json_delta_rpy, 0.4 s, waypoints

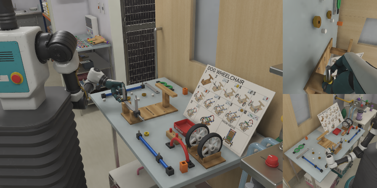R 379 -339 67, -72 -40 -57, 49 -87 0, 9, tips 16 29 124, 15 63 125, 7 44 67, -10 42 60, -21 41 54. Base. Camera -986 -572 734, 90 8 -42, 7 -100 -5

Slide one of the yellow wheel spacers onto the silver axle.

{"arm": {"position": {"x": 0.0, "y": -0.6, "z": -0.8}, "rotation": {"roll": 0.0, "pitch": 0.1, "yaw": -0.1}, "thumb": {"thumb_x": -0.1, "thumb_y": -1.2, "thumb_z": 0.1}, "index": {"index_x": 0.0, "index_y": 0.9, "index_z": -0.1}, "middle": {"middle_x": -0.9, "middle_y": 0.1, "middle_z": -0.2}, "ring": {"ring_x": -0.4, "ring_y": -0.5, "ring_z": -0.1}, "little": {"little_x": 0.9, "little_y": -0.3, "little_z": -0.2}}, "base": {"forward": 0.1, "left": 0.1, "turn_left": 0.0}}
